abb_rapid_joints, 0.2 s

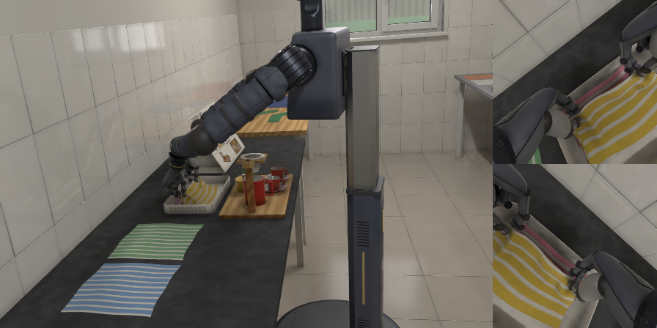R joints 71 21 -110 58 82 -39 30, 604 -119 54, -32 -1 -95, 90 30 -31, 0, tips 19 44 122, 26 55 126, 7 53 124, -10 43 56, -22 42 51. L joints 53 20 -79 69 46 -57 61, 573 52 56, -29 -20 -94, -95 -2 30, 0, tips 16 -43 122, 22 -57 125, 8 -55 124, -10 -43 56, -22 -42 51. Torso joints 843. Base. Camera -293 1540 706, 35 -88 -31, -94 -34 -8
T_ROB_R: MoveAbsJ [70.8,20.5,-109.7,58.3,81.6,-39.2,30.0], vmax, fine, tool0;
T_ROB_R: g_MoveTo 0.0;
T_ROB_R: Set_thumb [18.6,43.9,122.3];
T_ROB_R: Set_index [25.5,55.4,125.6];
T_ROB_R: Set_middle [7.0,52.7,123.8];
T_ROB_R: Set_ring [-10.1,42.9,55.8];
T_ROB_R: Set_little [-21.8,41.7,50.9];
T_ROB_L: MoveAbsJ [52.6,20.0,-78.7,69.3,46.0,-56.8,61.2], vmax, fine, tool0;
T_ROB_L: g_MoveTo 0.0;
T_ROB_L: Set_thumb [16.2,-42.7,122.3];
T_ROB_L: Set_index [21.8,-56.8,125.2];
T_ROB_L: Set_middle [7.9,-54.5,124.0];
T_ROB_L: Set_ring [-10.1,-43.3,55.8];
T_ROB_L: Set_little [-21.9,-41.5,51.2];
Set_torso [843.2];
Set_base [0.0,0.0,0.0];

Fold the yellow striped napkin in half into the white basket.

T_ROB_R: MoveAbsJ [69.4,17.5,-107.7,51.5,85.7,-41.0,23.2], vmax, fine, tool0;
T_ROB_R: Set_thumb [18.8,68.8,109.1];
T_ROB_R: Set_index [20.2,39.7,118.2];
T_ROB_R: Set_middle [5.2,41.0,117.2];
T_ROB_R: Set_ring [-10.6,42.4,56.3];
T_ROB_R: Set_little [-21.3,41.2,51.2];
T_ROB_L: MoveAbsJ [53.2,18.2,-78.1,64.3,49.2,-55.9,56.9], vmax, fine, tool0;
T_ROB_L: Set_thumb [19.3,-67.8,109.1];
T_ROB_L: Set_index [20.0,-40.5,118.2];
T_ROB_L: Set_middle [5.4,-43.4,117.3];
T_ROB_L: Set_ring [-10.4,-43.0,55.6];
T_ROB_L: Set_little [-21.4,-41.5,51.2];
